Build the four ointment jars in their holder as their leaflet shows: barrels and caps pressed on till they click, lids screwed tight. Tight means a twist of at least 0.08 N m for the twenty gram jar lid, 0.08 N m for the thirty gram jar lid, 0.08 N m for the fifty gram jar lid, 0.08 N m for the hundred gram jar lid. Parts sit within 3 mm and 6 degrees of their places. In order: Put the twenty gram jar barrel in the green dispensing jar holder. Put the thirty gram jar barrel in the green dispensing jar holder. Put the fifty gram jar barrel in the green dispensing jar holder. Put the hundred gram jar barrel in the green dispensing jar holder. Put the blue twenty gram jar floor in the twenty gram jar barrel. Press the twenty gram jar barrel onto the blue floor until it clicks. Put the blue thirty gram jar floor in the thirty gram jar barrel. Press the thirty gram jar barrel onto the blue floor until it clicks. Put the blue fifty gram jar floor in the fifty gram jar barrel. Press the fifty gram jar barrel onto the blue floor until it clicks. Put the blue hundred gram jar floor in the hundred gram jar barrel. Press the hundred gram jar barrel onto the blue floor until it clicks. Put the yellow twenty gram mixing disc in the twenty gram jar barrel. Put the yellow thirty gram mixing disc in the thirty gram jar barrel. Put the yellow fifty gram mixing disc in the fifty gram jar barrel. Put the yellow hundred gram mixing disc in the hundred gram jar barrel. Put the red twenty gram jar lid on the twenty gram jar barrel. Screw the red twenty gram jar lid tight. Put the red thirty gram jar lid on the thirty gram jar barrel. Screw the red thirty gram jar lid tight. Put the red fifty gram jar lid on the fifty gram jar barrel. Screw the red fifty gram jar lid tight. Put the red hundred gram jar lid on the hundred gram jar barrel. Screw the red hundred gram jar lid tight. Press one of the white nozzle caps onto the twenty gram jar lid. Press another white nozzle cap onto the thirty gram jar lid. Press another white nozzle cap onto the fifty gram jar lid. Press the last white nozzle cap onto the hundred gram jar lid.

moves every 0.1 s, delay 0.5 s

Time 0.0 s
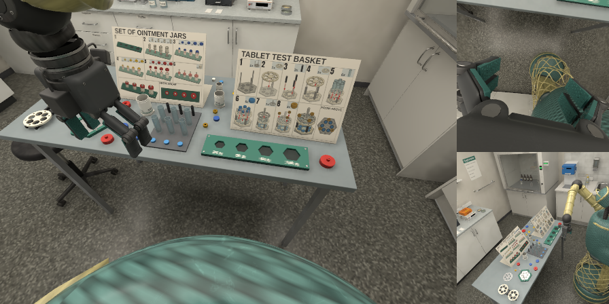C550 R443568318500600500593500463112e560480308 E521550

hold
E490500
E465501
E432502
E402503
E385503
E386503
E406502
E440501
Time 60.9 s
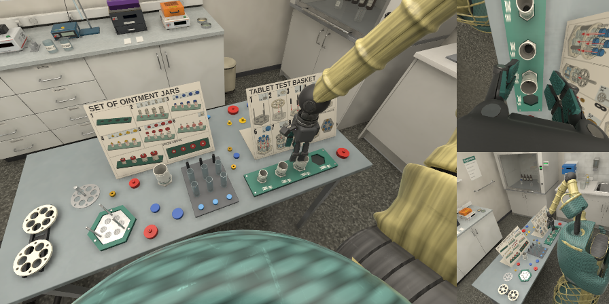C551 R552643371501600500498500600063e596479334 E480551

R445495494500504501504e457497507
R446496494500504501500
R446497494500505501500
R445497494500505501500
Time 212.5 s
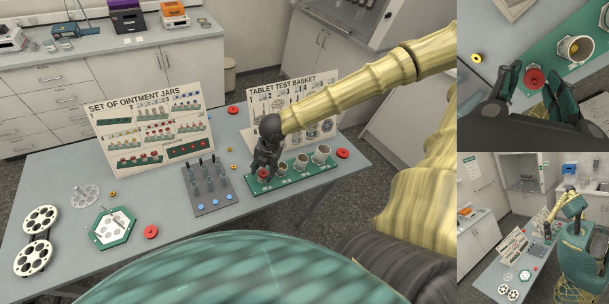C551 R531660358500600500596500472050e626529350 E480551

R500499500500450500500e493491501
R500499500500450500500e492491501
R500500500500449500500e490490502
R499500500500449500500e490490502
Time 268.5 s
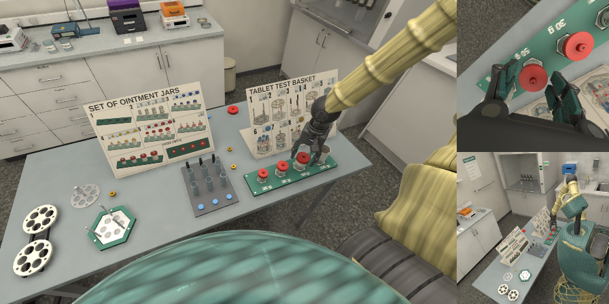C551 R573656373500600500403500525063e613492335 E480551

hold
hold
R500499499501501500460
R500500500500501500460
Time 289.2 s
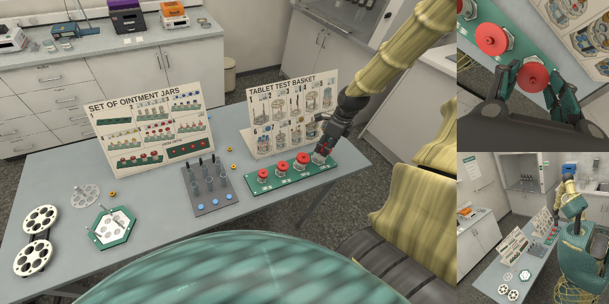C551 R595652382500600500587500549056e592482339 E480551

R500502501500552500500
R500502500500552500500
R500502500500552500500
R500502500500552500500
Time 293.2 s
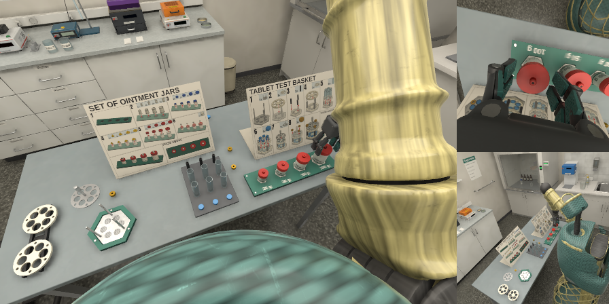C551 R595653382500600500410500457069e544489356 E480551

R499499500500449500500
R500500500500449500500
R499500500500450500500
R499500500500450500500
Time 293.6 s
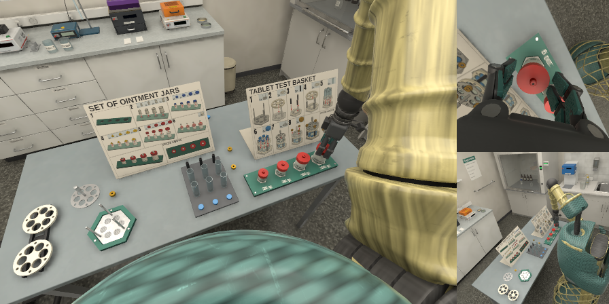C551 R595653382500600500467500406069e560484351 E480551

R499499499500450500500
R499499499500450500500
R499499500500449500500
R499500500499449500500
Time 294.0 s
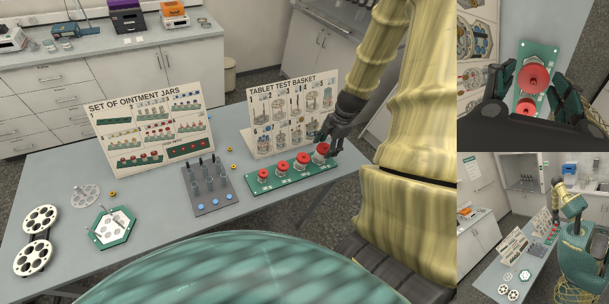C551 R595653382500600500552500415069e572482347 E480551

R500500499499450500500
R500499499500450500500
R499499499500450500500
R499499500500450500500
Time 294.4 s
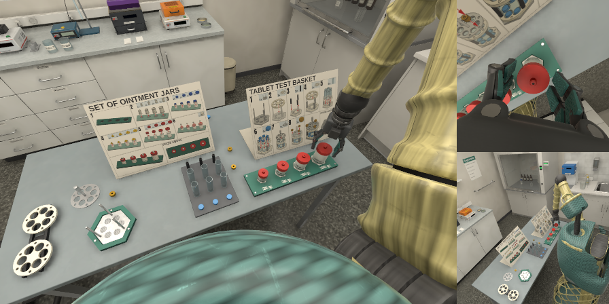C551 R594652382500600500594500467069e582481343 E480551

R499500500500450501500
R499500499500449501500
R500499499500449500500
R500499499500450500500
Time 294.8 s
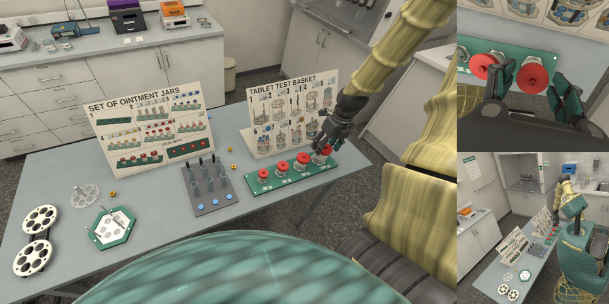C551 R594652382500600500585500552069e592482339 E480551

R499500500500450500500
R499500500501450500500
R500500499500449500500
R499499499500449500500
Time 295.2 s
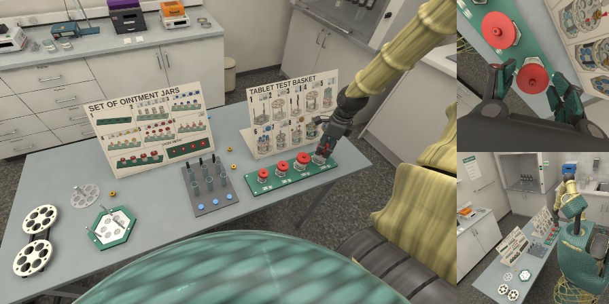C551 R594652382500600500523500597069e605485334 E480551

R499500500500450501500
R500500500500450500500
R500500500500449500500
R499499500500449500500e529521486
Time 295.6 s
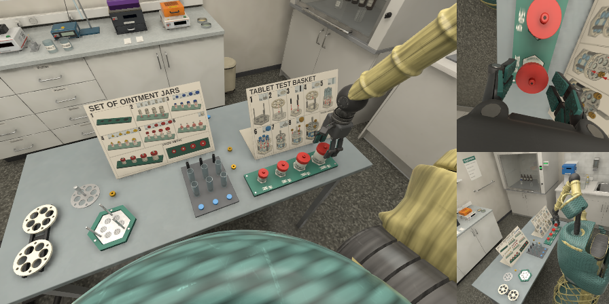C551 R594652382500600500457500590069e620490327 E480551

R499499500500453500500
R499500499500471500500
R499500499500490500500
hold
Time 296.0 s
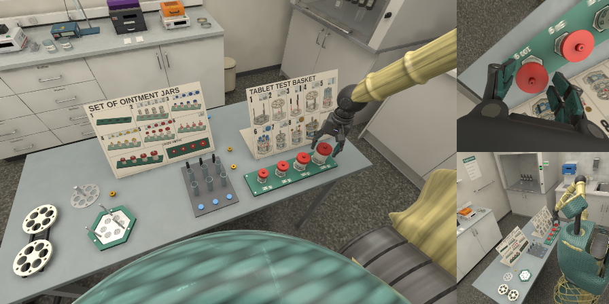C551 R595652382500600500403500524069e634499320 E480551

R499499500500501500460
R500499500500501500460
R500500500500500500460
R500500500500500500490
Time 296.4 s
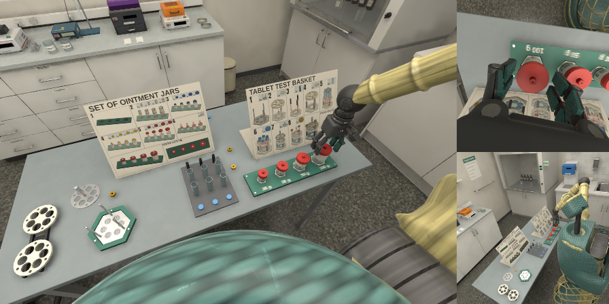C551 R594653382500600500402500478069e640504317 E480551

R499500499500500500490
R499500499500500500490
hold
hold
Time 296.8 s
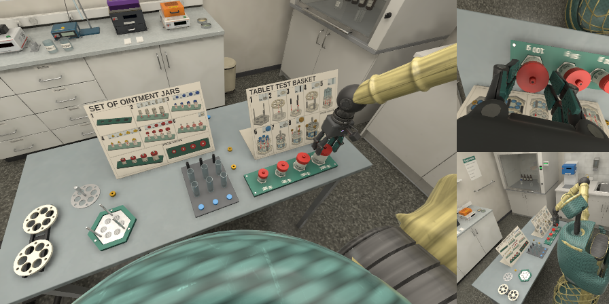C551 R595652382500600500402500478056e641504317 E480551

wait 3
R500500500500504500500
R500501499500522500500e492494505
R499501499500541499500e483487510
R499501499500550499500
R499502499500551500500
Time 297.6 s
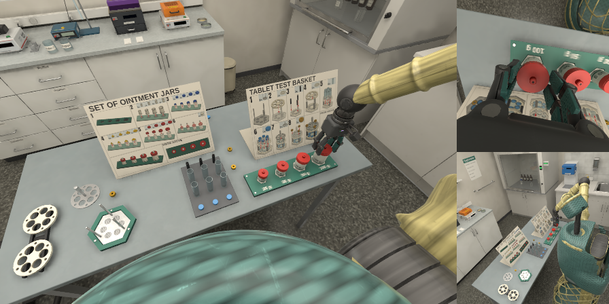C551 R595652382500600500402500478056e641504317 E480551

R499502499499551500500
R499503499499552500500e466483518
R499503499499552499500
R499503499499552499500
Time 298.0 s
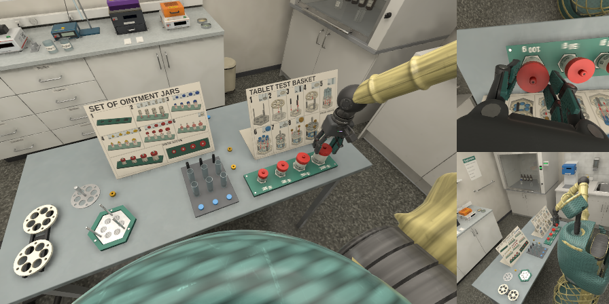C551 R594652382500600500402500520056e634499321 E480551

R499503499499552499500
R499502499499551499500
R499502500499551500500
R499502500499552500500
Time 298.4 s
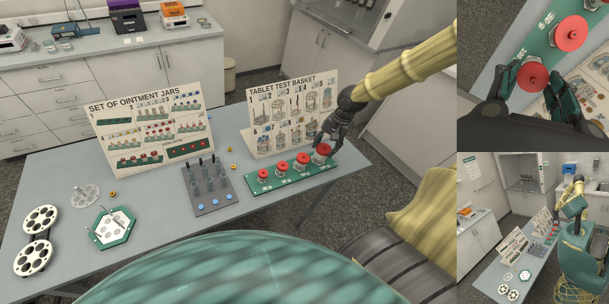C551 R595652382500600501453499588056e620490328 E480551

R499502500499552500500
R499502500499551500500
R498502500499551500500
R499502500499552500500
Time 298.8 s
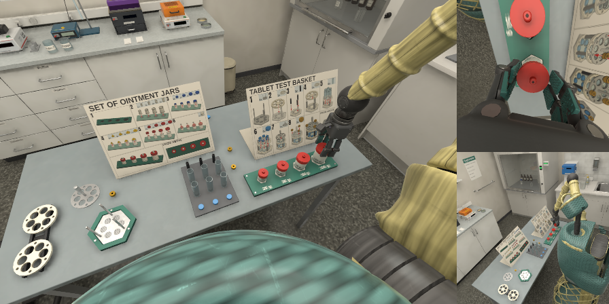C551 R595652382500600501529499596056e604484334 E480551

R499502500499552500500
R499502501499552500500
R499502501499551500500
R499502501500551501500
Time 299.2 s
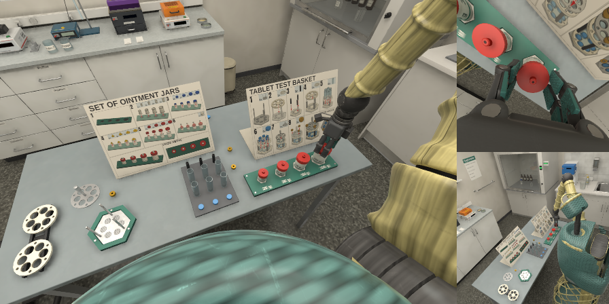C551 R595653382500600501588500547056e591482340 E480551

R499502501500552501500
R500502501500552500500
R499502501500551500500e483503508
R500502501501551500500
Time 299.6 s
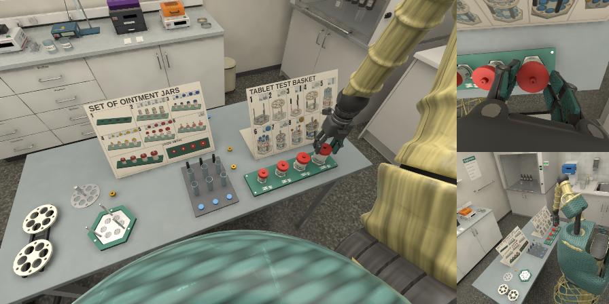C551 R595653382501600500596499470056e580482344 E480551

R500502500501552500500
R500502500501552500500
R500502500501552500500
R501502500501552499500
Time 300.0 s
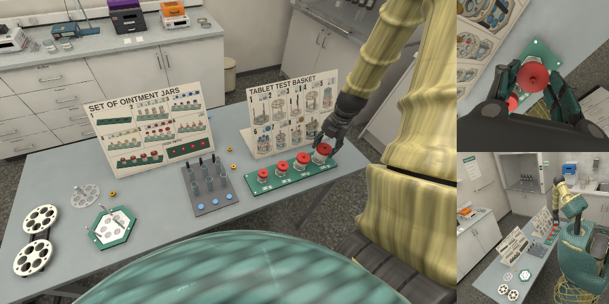C551 R595653382500600499547499412056e571483348 E480551

R501502500501551499500
R501501500500551499500
R501501500500552499500
R501501500500552498500
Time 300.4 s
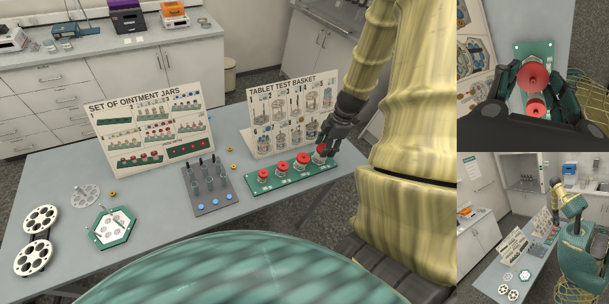C551 R595653382499600499480499402056e560484351 E480551

R501501499500551498500
R500501500500551498500
R500501500500552498500
R500501500500549499500
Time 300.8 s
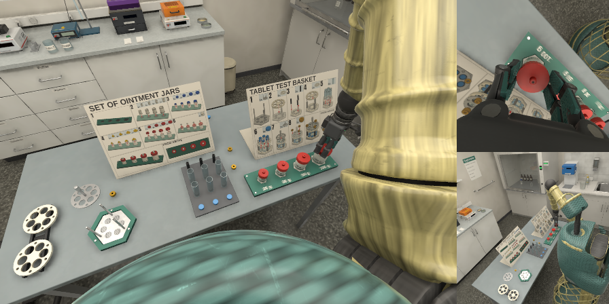C551 R595653382498600500411499454056e546489356 E480551

R500501500500531499500
R500501500499512499500
hold
hold
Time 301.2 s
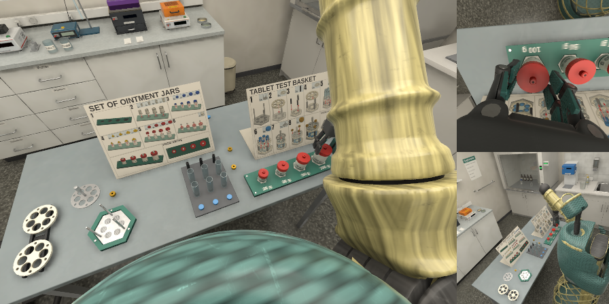C551 R594653382499600500402499519057e529497360 E480551

R500500500500503500518
hold
hold
hold
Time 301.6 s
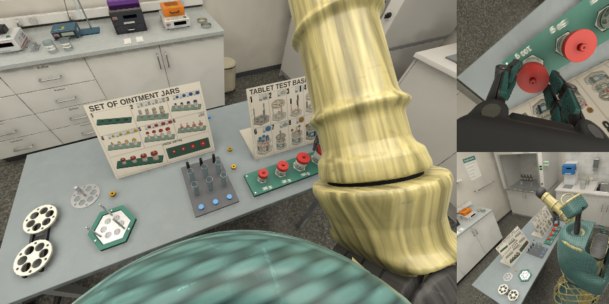C551 R594654382500600500414500551056e525500361 E480551

hold
hold
hold
R500497499
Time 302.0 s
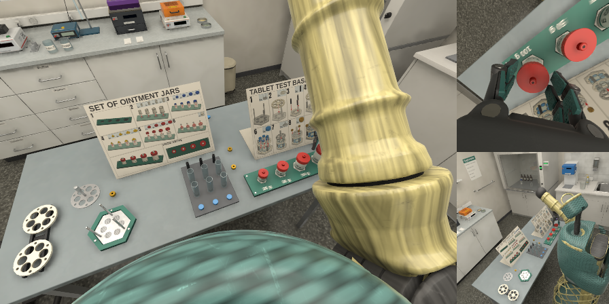C551 R595654382500600500415500552074e525500361 E480551

R499492500
R498486503
R497480506500498500500e485494492
R494473513500496500500
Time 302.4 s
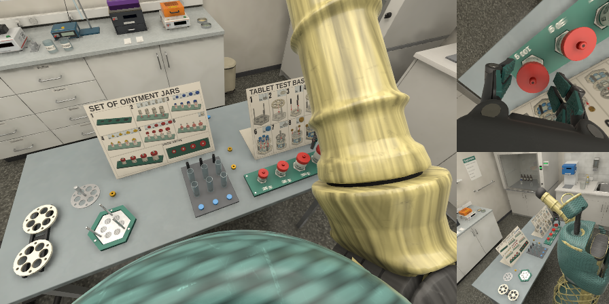C551 R595654382500600500415500553074e524500362 E480551

R491468520500494499500
R486466526500492499500
R482465530500490500500
R478463531500490500500
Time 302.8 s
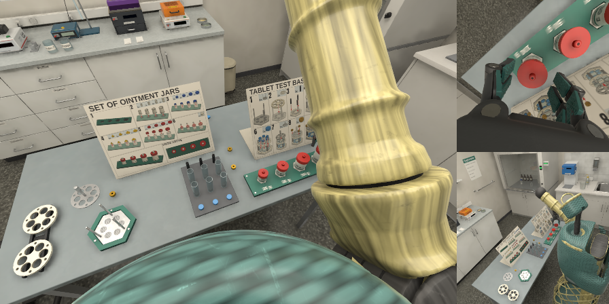C551 R594646384500600500414500552074e521498359 E480551

R475463530499489500496
R471464529499489500500e473495484
R469465528500489500492e475496484
R467467526500488500500
